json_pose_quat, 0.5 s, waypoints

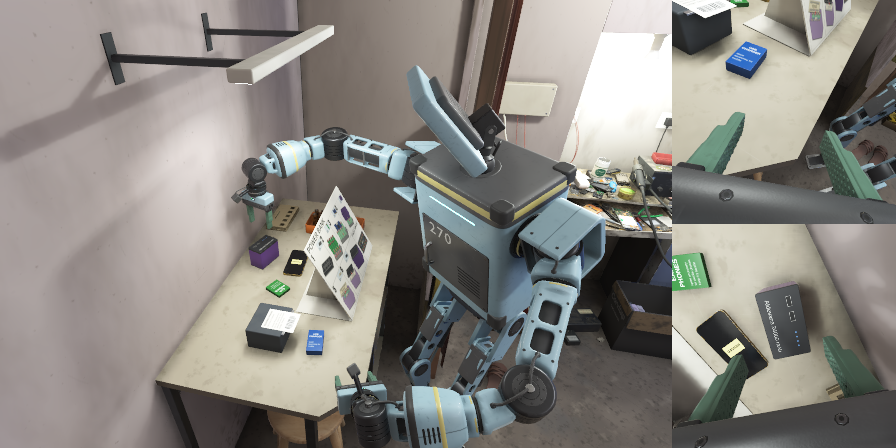R 482 -570 181, 1 1 -100, 49 -87 0, 74. L 489 108 83, -30 -81 -50, -94 35 -1, 74. Base. Camera 833 641 973, -40 -73 -55, -87 49 -1
{"right": {"position": [0.482, -0.570, 0.181], "rotation": [0.003, -0.968, -0.251, -0.005], "gripper": 0.074}, "left": {"position": [0.489, 0.108, 0.083], "rotation": [0.409, 0.493, -0.712, 0.288], "gripper": 0.074}, "base": [0.000, 0.000, 0.000]}

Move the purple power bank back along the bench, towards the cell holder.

{"right": {"position": [0.482, -0.569, 0.182], "rotation": [0.004, -0.968, -0.251, -0.004]}, "left": {"position": [0.490, 0.108, 0.084], "rotation": [0.409, 0.493, -0.712, 0.289]}}
